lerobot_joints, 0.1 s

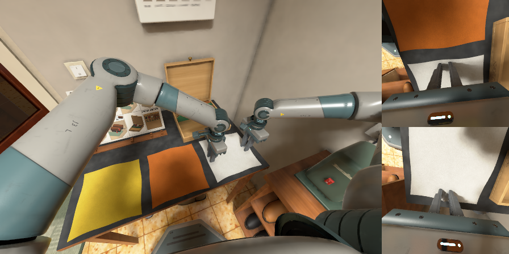R joints 100 67 -120 121 -98 70 -42, 472 -388 14, -1 0 -100, 99 13 -1, 21. L joints 99 -13 -116 94 98 -61 20, 447 -186 14, 0 0 -100, 99 13 0, 21. Torso joints 605. Head -11 46. Camera 133 -19 591, 68 -14 -72, -20 -98 0
{"right_j1.pos": 99.7, "right_j2.pos": 67.1, "right_j3.pos": -120.5, "right_j4.pos": 121.4, "right_j5.pos": -98.3, "right_j6.pos": 70.1, "right_j7.pos": -42.5, "right_grip.pos": 16, "left_j1.pos": 99.4, "left_j2.pos": -13.2, "left_j3.pos": -116.5, "left_j4.pos": 93.8, "left_j5.pos": 98.1, "left_j6.pos": -61.0, "left_j7.pos": 20.3, "left_grip.pos": 16, "t1.pos": 604.6, "pan.pos": -11.5, "tilt.pos": 45.8}

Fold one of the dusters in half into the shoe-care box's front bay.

{"right_j1.pos": 99.6, "right_j2.pos": 67.3, "right_j3.pos": -120.5, "right_j4.pos": 121.8, "right_j5.pos": -99.1, "right_j6.pos": 69.8, "right_j7.pos": -42.2, "right_grip.pos": 10, "left_j1.pos": 99.3, "left_j2.pos": -13.3, "left_j3.pos": -116.5, "left_j4.pos": 93.7, "left_j5.pos": 98.1, "left_j6.pos": -61.0, "left_j7.pos": 20.2, "left_grip.pos": 10, "t1.pos": 604.4, "pan.pos": -11.6, "tilt.pos": 45.8}
